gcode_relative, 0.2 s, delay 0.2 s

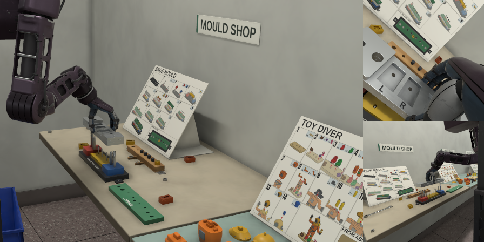R 290 16 131, 0 0 -100, 100 0 0, 50, tips 12 8 104, 17 71 105, 3 71 105, -11 71 102, -23 67 92. Base. Camera -235 -1455 594, 47 84 -27, 88 -48 4

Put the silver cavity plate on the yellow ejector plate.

G91 G1 X0.1 Y0.3 Z-1.2 A0.0 B0.0 C0.0 S35.2
